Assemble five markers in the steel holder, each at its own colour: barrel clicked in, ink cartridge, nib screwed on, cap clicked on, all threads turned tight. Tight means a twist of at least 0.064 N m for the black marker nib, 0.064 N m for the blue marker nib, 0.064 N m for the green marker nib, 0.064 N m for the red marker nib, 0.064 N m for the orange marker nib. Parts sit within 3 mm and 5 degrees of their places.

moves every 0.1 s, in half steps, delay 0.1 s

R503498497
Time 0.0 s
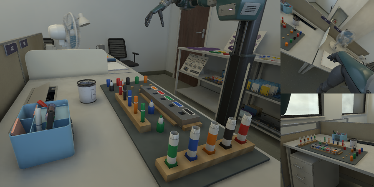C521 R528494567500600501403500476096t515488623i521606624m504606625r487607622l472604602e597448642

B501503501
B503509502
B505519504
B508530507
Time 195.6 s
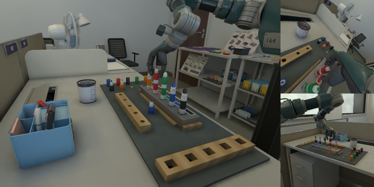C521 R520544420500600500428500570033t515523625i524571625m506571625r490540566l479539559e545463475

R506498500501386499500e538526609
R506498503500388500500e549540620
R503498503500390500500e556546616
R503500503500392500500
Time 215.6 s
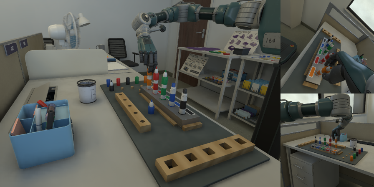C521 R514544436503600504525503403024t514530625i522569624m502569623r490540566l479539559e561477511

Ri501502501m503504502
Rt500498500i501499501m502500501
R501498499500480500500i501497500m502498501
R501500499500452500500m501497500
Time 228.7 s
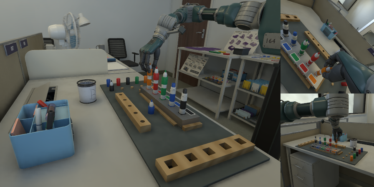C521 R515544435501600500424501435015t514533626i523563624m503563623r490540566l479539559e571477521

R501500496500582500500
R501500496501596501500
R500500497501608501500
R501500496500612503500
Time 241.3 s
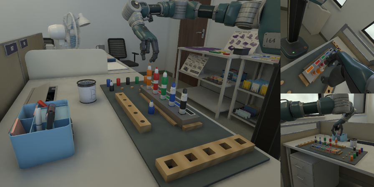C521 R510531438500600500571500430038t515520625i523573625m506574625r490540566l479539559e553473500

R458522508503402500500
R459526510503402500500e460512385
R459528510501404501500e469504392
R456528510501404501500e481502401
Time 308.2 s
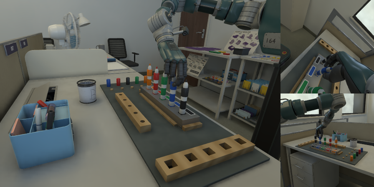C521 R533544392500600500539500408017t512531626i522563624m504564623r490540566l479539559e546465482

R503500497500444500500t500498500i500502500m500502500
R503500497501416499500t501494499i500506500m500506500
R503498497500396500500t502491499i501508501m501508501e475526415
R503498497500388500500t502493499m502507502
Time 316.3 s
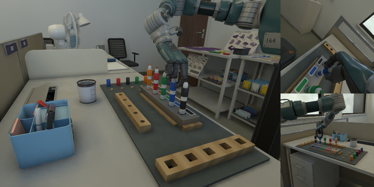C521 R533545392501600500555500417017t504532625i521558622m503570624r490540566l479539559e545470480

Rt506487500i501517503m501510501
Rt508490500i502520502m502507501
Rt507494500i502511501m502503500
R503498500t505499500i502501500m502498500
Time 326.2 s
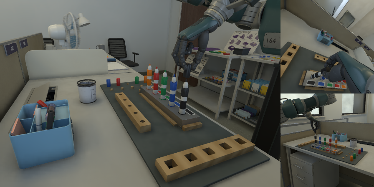C521 R538526374500600500401500490012t515535625i522562624m503563622r490540566l479539559e543458454

hold
R503500500
hold
hold
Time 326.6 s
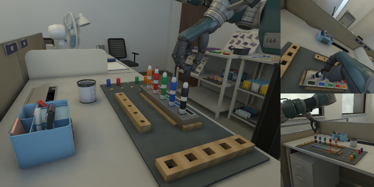C521 R538526374500600500401500490012t515535625i522562624m503563622r490540566l479539559e543459454

R504502501501500496500
R504506504501500493500
R504510504
R503512503500500497500
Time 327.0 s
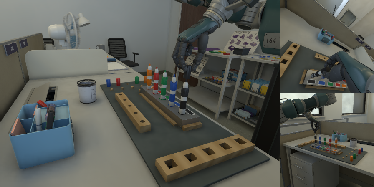C521 R539527374503600500401503490012t515535625i522562624m503563622r490540566l479539559e543459455

R503514500
R501516499
R503522500
R503524500
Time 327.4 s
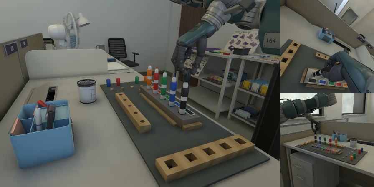C521 R539530375504600500401504490012t515535625i522562624m503563622r490540566l479539559e543461455

R504522499
R503516497
R503510500
R503504500
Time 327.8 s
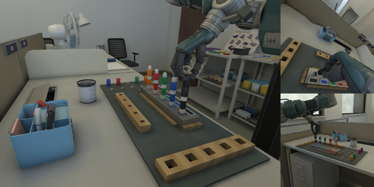C521 R539534375504600500401504490012t515535625i522562624m503563622r490540566l479539559e542463454

hold
hold
Rt500508498i500496499m500496499
Rt500501500i500500501m500500501
Rt500499500i500501500m500501500
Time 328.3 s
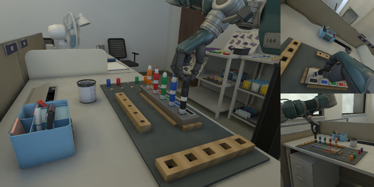C521 R539535375504600500401504490012t515535625i522562624m503563622r490540566l479539559e542463454

Rt500499500i500502500m500502500
Rt500498500i500502500m500502500
Rt500498500i500503500m500503500
Rt500489499i500509500m501510501
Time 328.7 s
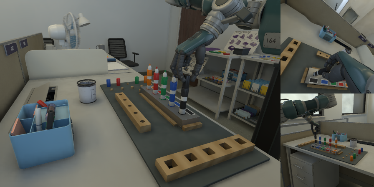C521 R539535375504600500401504490017t515532626i522564625m503565623r490540566l479539559e542464454

Rt500489499i501509501m502510502
Rt500492499i501505501m502507502
Rm502501501
R501488499500500503500i501498500m501498501
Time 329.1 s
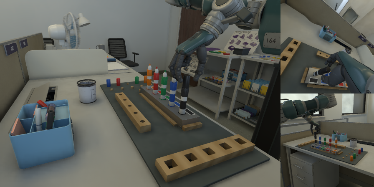C521 R539535375504600500401504490036t515522625i523573626m505575625r490540566l479539559e542464454

R504470499500500506500m501496500
R516462502500500506500m501497500
R531472506501500504500
R532490507
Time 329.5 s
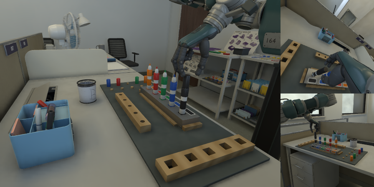C521 R540530375501600500401501490034t515522624i524571625m506571625r490540566l479539559e543461454

R523508506
R511520503
R506524503
R507530504
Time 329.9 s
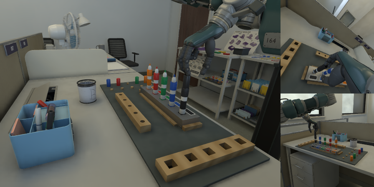C521 R544530376499600500401499490033t515522624i524570625m506570625r490540566l479539559e543460454

R506536506i500502501m500502501
R506544506
R507550507m500504502
R508554509504500493500i500504502
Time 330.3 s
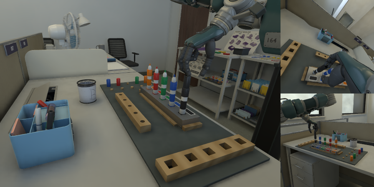C521 R544531376496600498401496490031t515522624i524569624m506569624r490540566l479539559e543461454

Ri500505502m500505503
Rm500506504
Ri500506503
Rm500506504
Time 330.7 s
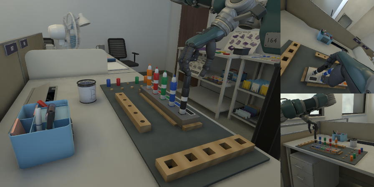C521 R544531376494600497401494490032t515522624i523569624m506569623r490540566l479539559e543461454

Ri501506503m500507504
R506554506i501507503
Rm501507504
hold
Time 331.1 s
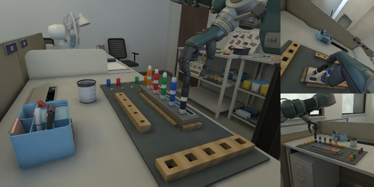C521 R544531376494600497401493490034t515522624i523571625m506571624r490540566l479539559e543461453

hold
hold
R503536503t500499500i500505502m500505504
R503516500
R500492497i500504501
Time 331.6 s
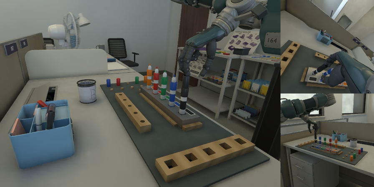C521 R544531377494600498401494490036t515522624i524573626m507574625r490540566l479539559e543461453

R497470500
R477462523i500499499m500503501
R457472551i500496498m500497497e507488572
R442496569m500495497
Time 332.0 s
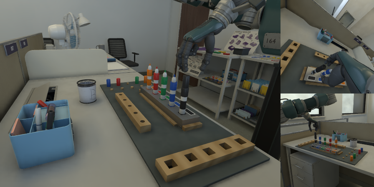C521 R542526378499600500401499490040t515521624i524576627m507577629r490540566l479539559e543458457

R435514573500498500500i500498499
R432524573m500498499
R433524572500498500500
R433524572
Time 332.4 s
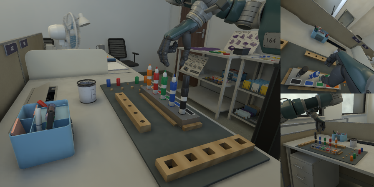C521 R529527393500600500401500489036t515521624i524573625m507573626r490540566l479539559e545461476

R432524573
R432524573501498501500
R432522573e527518561
R432522573
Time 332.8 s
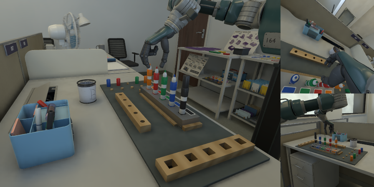C521 R514532408500600500401500488036t515521624i524573625m506572625r490540566l479539559e550467492

R432520573
R432522573
R432524573500498500500
R432524573
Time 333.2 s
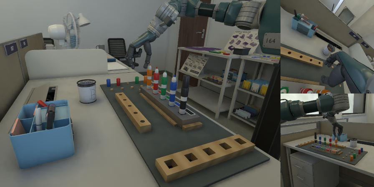C521 R499537424500600501401500487036t515521624i524573625m506572625r490540566l479539559e555471502

R433522575
R435522573e511510517
R433520572e506506509
R433520572500498503500
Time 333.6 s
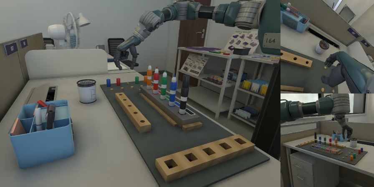C521 R485543440501600501401501486036t515521624i524573625m506572625r490540566l479539559e558474507

R433522572
R435524573
R436526569
R450540555
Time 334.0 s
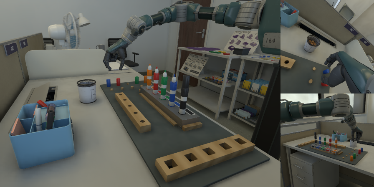C521 R470548455500600501401500485036t515521624i524573625m506572625r490540566l479539559e558477507

R466548537
R483544517
R494530506
R501516499
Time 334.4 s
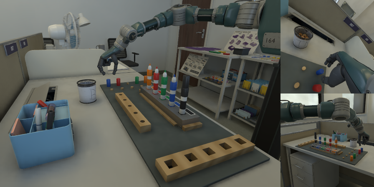C521 R462557464500600501401501485036t515521624i524573625m506572625r490540566l479539559e555481504

R504508499
hold
R504500499500498500500
hold
